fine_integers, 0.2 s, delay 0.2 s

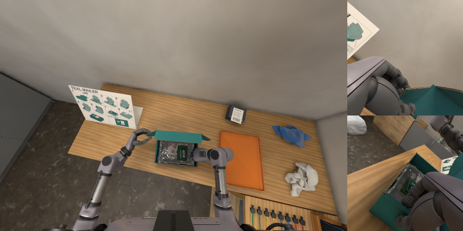R 231 -151 860, 0 5 -100, 2 100 5, 4, tips 15 35 124, 21 54 125, 5 54 125, -11 53 121, -30 55 109. L 353 144 1012, 24 -96 -16, -97 -23 -11, 18, tips 15 -30 124, 22 -64 125, 5 -63 125, -12 -65 121, -32 -64 109. Base. Head 0 69. Camera 216 0 1685, 36 0 -93, 0 -100 0
23098,-15114,85989,-251,-31392,-792,389,1534,3496,12403,2105,5415,12499,500,5355,12505,-1133,5328,12083,-2985,5549,10859,35336,14359,101210,14696,-12844,13721,1837,1520,-3042,12434,2201,-6429,12501,500,-6330,12512,-1234,-6451,12137,-3155,-6368,10942,0,0,0,4,12000

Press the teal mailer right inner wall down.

23108,-15084,85941,-262,-31392,-800,0,1755,6190,11304,2003,4106,11921,500,4522,12030,-1142,5041,11963,-2980,5627,10859,35472,16010,101229,13280,-13784,12777,1875,1528,-3015,12439,2209,-6331,12544,500,-6393,12516,-1244,-6482,12134,-3141,-6424,10940,1,0,-1,-13,12000
